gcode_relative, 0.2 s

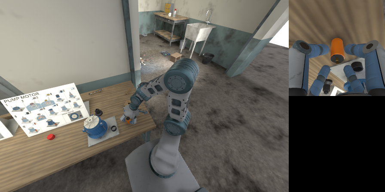R 406 99 69, 16 30 -94, -30 92 24, 52, tips 0 -35 158, 36 0 158, 0 35 157, -36 0 157. Base. Camera 13 133 733, 62 -27 -74, -39 -92 0

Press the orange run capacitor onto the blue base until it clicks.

G91 G1 X0.1 Y-0.4 Z-12.3 A0.0 B0.0 C0.0 S51.9
